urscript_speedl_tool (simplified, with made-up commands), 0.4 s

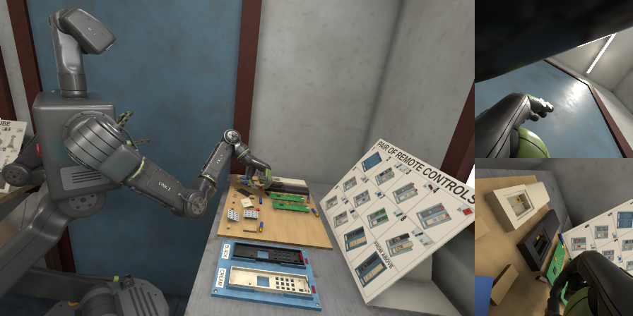R 120 406 808, 12 86 -49, 99 -13 1, 0, tips 18 38 107, 19 51 107, 6 43 70, -10 40 62, -21 39 56. L -367 232 929, 82 -49 29, 50 86 6, 96, tips 15 12 123, 21 -106 124, 4 -106 125, -13 -107 122, -28 -104 102. Base. Camera 435, 3 33 94, 100 -8 0

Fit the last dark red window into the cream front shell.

right: speedl(in_tool([-0.001, -0.001, -0.003, 0.00, 0.00, 0.00]), a=5)
right: rq_move(255)
right: set_thumb([0.000, 0.000, 0.000])
right: set_index([0.000, 0.000, 0.000])
right: set_middle([0.000, 0.000, 0.000])
right: set_ring([0.000, 0.003, -0.001])
right: set_little([-0.001, 0.003, -0.002])
left: speedl(in_tool([0.000, 0.000, 0.000, 0.00, 0.00, 0.00]), a=5)
left: rq_move(0)
left: set_thumb([0.000, 0.000, 0.000])
left: set_index([0.000, 0.000, 0.000])
left: set_middle([0.000, 0.000, 0.000])
left: set_ring([0.000, 0.000, 0.000])
left: set_little([0.000, 0.000, 0.000])
set_base([0.000, 0.000, 0.000])
